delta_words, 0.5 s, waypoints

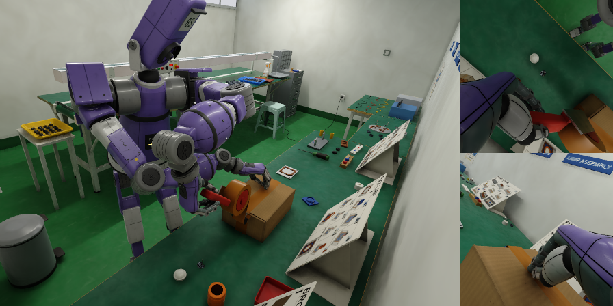R 191 606 904, 50 86 2, 86 -51 4, 0, tips 13 48 121, 21 52 126, 3 52 125, -12 51 122. L -15 445 575, 67 50 54, 34 -86 38, 16, tips 17 -26 125, 23 -58 126, 5 -56 124, -12 -49 120. Base. Camera 1522, 4 46 89, 100 -8 0

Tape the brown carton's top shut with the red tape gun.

R left 1 down 4 near 2 tipaway 0t503502500i499492497m500497499r500500499 L right 7 up 2 away 12 tipaway 2 ccw 1 tipright 1 close 16t498467487i497518493m500511496r500501499 B500500500
